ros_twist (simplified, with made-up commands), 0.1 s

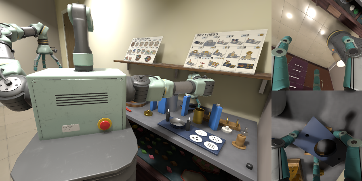R 297 -739 819, 3 -2 -100, 14 -99 3, 102, tips 0 -61 147, 51 29 147, -50 27 147. L 560 291 1095, 0 0 -100, 0 -100 0, 142, tips 0 82 147, 71 -41 147, -71 -41 147. Base. Camera -456 -49 1213, 92 -28 -28, -28 -96 4

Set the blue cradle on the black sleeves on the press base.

right_twist: {linear: {x: 0.002, y: 0.002, z: 0.009}, angular: {x: -0.24, y: -0.33, z: 0.03}}
right_gripper: {position: 0.087}
right_thumb: {thumb_x: 0.000, thumb_y: 0.000, thumb_z: 0.000}
right_index: {index_x: 0.000, index_y: 0.000, index_z: 0.000}
right_middle: {middle_x: 0.000, middle_y: 0.000, middle_z: 0.000}
left_twist: {linear: {x: 0.000, y: 0.000, z: 0.000}, angular: {x: 0.00, y: 0.00, z: 0.00}}
left_gripper: {position: 0.142}
left_thumb: {thumb_x: 0.000, thumb_y: 0.000, thumb_z: 0.000}
left_index: {index_x: 0.000, index_y: 0.000, index_z: 0.000}
left_middle: {middle_x: 0.000, middle_y: 0.000, middle_z: 0.000}
cmd_vel: {linear: {x: 0.000, y: 0.000}, angular: {z: 0.00}}
